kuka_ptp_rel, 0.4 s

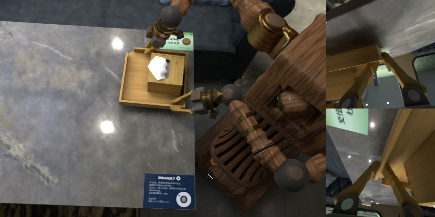R joints 106 114 79 129 69 87 -117, 281 -546 55, 23 -25 -94, 74 68 0, 7. L joints 80 -18 84 91 28 66 -106, 373 -303 56, 55 -60 -59, 74 67 0, 7. Torso joints 237. Camera 743 -56 1024, -31 -25 -92, -73 68 6

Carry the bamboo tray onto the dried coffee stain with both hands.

R: PTP_REL {A1 0.21, A2 -0.02, A3 0.34, A4 -0.01, A5 0.27, A6 0.44, A7 -0.14}
R: GRIP(0.0)
L: PTP_REL {A1 0.16, A2 0.05, A3 0.10, A4 -0.01, A5 0.18, A6 -0.05, A7 -0.08}
L: GRIP(0.0)
